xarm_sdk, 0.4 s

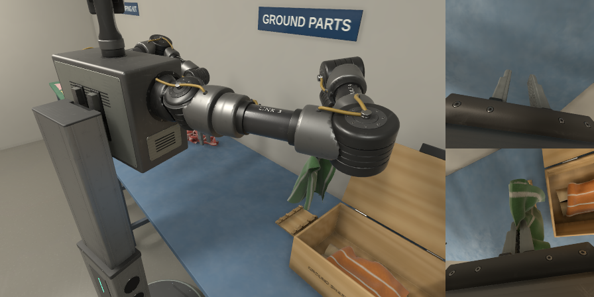R 380 -489 363, 25 18 -95, -25 -94 -25, 4. L 439 39 217, -4 -13 -99, 99 -11 -2, 31. Base. Camera -370 -711 803, 68 54 -49, 62 -79 -1
right.set_servo_cartesian([379.5, -488.9, 363.0, -165.4, -10.8, -17.6])
right.set_gripper_position(27)
left.set_servo_cartesian([439.4, 39.2, 216.5, -178.8, 7.8, 83.8])
left.set_gripper_position(240)
base.move(0.0, 0.0, 0.0)

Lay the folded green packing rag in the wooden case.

right.set_servo_cartesian([372.8, -508.2, 364.5, -164.7, -11.9, -18.2])
right.set_gripper_position(0)
left.set_servo_cartesian([440.1, 39.9, 216.2, -178.8, 7.8, 83.8])
base.move(-0.1, 0.0, 0.0)
